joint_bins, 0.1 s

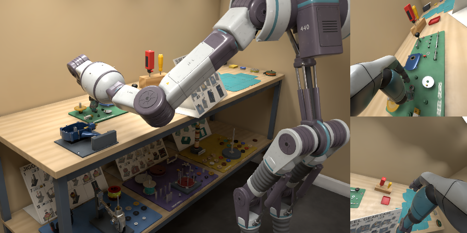R joints 119 21 -63 112 70 -114 81, 597 68 566, 0 0 -100, 100 0 0, 119, tips 21 -14 152, 30 130 154, 6 130 155. L joints 15 48 25 87 74 -73 -46, 564 674 42, 3 -1 -100, -90 43 -4, 15, tips 21 -33 153, 23 -82 155, 9 -54 93. Torso joints 500. Base. Camera -923 989 584, 83 -42 -37, -44 -90 3

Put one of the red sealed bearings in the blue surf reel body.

128 128 128 128 128 128 128 255 128 128 128 128 128 128 128 128 128 128 127 128 128 127 129 127 32 128 128 128 128 128 128 128 128 128 128 128 128 128
